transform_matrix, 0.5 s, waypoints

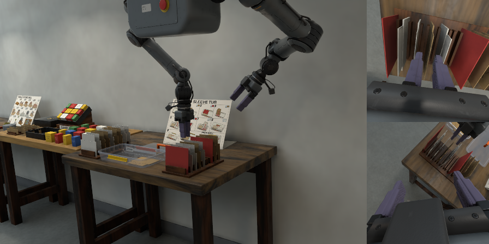R 390 71 1141, -39 56 -74, 53 79 32, 94. L 331 357 972, -3 -1 -100, 99 15 -3, 22. Base. Camera -917 -1040 1398, 65 73 -19, 74 -67 -6
right matrix: -0.757 0.528 -0.386 0.390 0.265 0.787 0.557 0.071 0.597 0.319 -0.736 1.141; gripper: 0.094
left matrix: -0.154 0.988 -0.032 0.331 0.988 0.154 -0.008 0.357 -0.003 -0.033 -0.999 0.972; gripper: 0.022
base: 0.000 0.000 0.000

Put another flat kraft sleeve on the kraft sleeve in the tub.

right matrix: -0.757 0.528 -0.386 0.389 0.265 0.787 0.557 0.071 0.598 0.319 -0.735 1.141
left matrix: -0.152 0.987 -0.057 0.339 0.988 0.152 -0.013 0.340 -0.004 -0.058 -0.998 0.972
